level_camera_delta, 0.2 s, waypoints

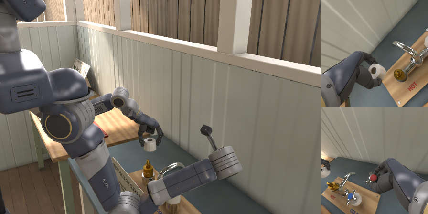R 159 520 823, -42 70 57, 80 0 59, 12, tips 14 28 124, 15 64 125, 6 45 62, -10 43 55, -22 42 51. L -45 567 1089, 0 100 1, -96 1 -27, 46, tips 15 -15 124, 24 -76 125, 7 -76 125, -10 -42 56, -22 -41 51. Base. Camera 740, 0 35 94, 100 0 0

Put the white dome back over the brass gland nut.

R500500500500500500488t505538483i508463480m500500500r500500500l500500500 L494500459500483500485t501478496i499511498m500511497r500500500l500500500 B500500500
